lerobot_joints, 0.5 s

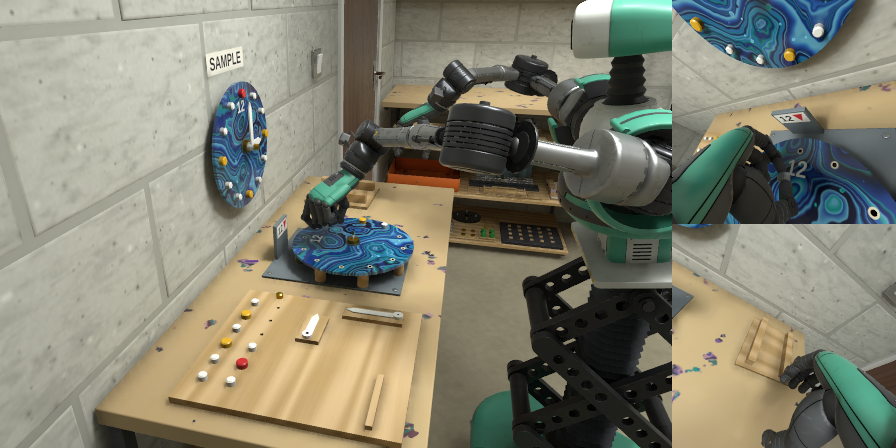R joints 122 66 -99 129 -111 86 -102, 470 -214 155, -1 0 -100, 96 -27 -1, 60, tips 15 9 124, 21 84 126, 4 85 125, -12 85 121, -28 87 109. L joints 115 24 -113 86 69 -82 104, 613 115 66, 0 0 -100, -78 -63 0, 3, tips 18 -34 106, 19 -58 108, 6 -44 63, -10 -42 56, -22 -42 51. Torso joints 216. Base. Camera 349 1050 528, 23 -88 -42, -97 -25 0
{"right_j1.pos": 122.3, "right_j2.pos": 66.1, "right_j3.pos": -99.3, "right_j4.pos": 128.9, "right_j5.pos": -110.9, "right_j6.pos": 86.0, "right_j7.pos": -101.9, "right_grip.pos": 63, "right_thumb_x.pos": 14.9, "right_thumb_y.pos": 9.1, "right_thumb_z.pos": 124.2, "right_index_x.pos": 20.6, "right_index_y.pos": 84.2, "right_index_z.pos": 125.8, "right_middle_x.pos": 3.8, "right_middle_y.pos": 84.6, "right_middle_z.pos": 125.5, "right_ring_x.pos": -12.4, "right_ring_y.pos": 85.1, "right_ring_z.pos": 121.3, "right_little_x.pos": -27.7, "right_little_y.pos": 87.0, "right_little_z.pos": 109.3, "left_j1.pos": 115.0, "left_j2.pos": 23.9, "left_j3.pos": -112.8, "left_j4.pos": 86.3, "left_j5.pos": 68.6, "left_j6.pos": -82.2, "left_j7.pos": 104.2, "left_grip.pos": 3, "left_thumb_x.pos": 17.7, "left_thumb_y.pos": -33.7, "left_thumb_z.pos": 106.1, "left_index_x.pos": 18.7, "left_index_y.pos": -58.2, "left_index_z.pos": 107.7, "left_middle_x.pos": 6.3, "left_middle_y.pos": -44.4, "left_middle_z.pos": 62.9, "left_ring_x.pos": -9.8, "left_ring_y.pos": -42.2, "left_ring_z.pos": 56.2, "left_little_x.pos": -22.1, "left_little_y.pos": -41.8, "left_little_z.pos": 51.0, "t1.pos": 215.7, "forward.pos": 0.0, "left.pos": 0.0, "turn_left.pos": 0.0}

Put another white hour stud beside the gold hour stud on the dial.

{"right_j1.pos": 122.3, "right_j2.pos": 66.0, "right_j3.pos": -99.3, "right_j4.pos": 128.9, "right_j5.pos": -110.9, "right_j6.pos": 86.1, "right_j7.pos": -101.8, "right_grip.pos": 62, "right_thumb_x.pos": 14.9, "right_thumb_y.pos": 9.0, "right_thumb_z.pos": 124.3, "right_index_x.pos": 20.5, "right_index_y.pos": 84.0, "right_index_z.pos": 125.8, "right_middle_x.pos": 3.9, "right_middle_y.pos": 84.7, "right_middle_z.pos": 125.5, "right_ring_x.pos": -12.8, "right_ring_y.pos": 85.2, "right_ring_z.pos": 121.7, "right_little_x.pos": -27.0, "right_little_y.pos": 87.3, "right_little_z.pos": 109.4, "left_j1.pos": 111.4, "left_j2.pos": 9.4, "left_j3.pos": -110.6, "left_j4.pos": 76.3, "left_j5.pos": 70.7, "left_j6.pos": -86.0, "left_j7.pos": 109.1, "left_grip.pos": 0, "left_thumb_x.pos": 18.6, "left_thumb_y.pos": -38.3, "left_thumb_z.pos": 103.8, "left_index_x.pos": 19.5, "left_index_y.pos": -53.3, "left_index_z.pos": 105.3, "left_middle_x.pos": 6.3, "left_middle_y.pos": -44.5, "left_middle_z.pos": 62.9, "left_ring_x.pos": -10.0, "left_ring_y.pos": -41.7, "left_ring_z.pos": 56.8, "left_little_x.pos": -21.4, "left_little_y.pos": -41.0, "left_little_z.pos": 51.5, "t1.pos": 215.6, "forward.pos": 0.1, "left.pos": -0.1, "turn_left.pos": 0.0}
